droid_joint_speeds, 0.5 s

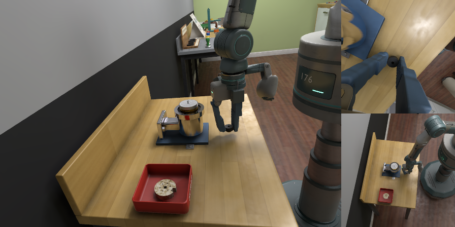R joints -7 48 115 0 16 -73, 507 57 32, 1 0 -100, -99 17 -1, 25. Torso joints 323. Base. Camera 797 567 389, -18 -88 -45, -96 26 -14

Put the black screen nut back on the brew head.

[0.14, -0.27, -0.21, -0.01, 0.47, -1.70, 1.00, 0.000, 0.000, 0.000, 0.000]
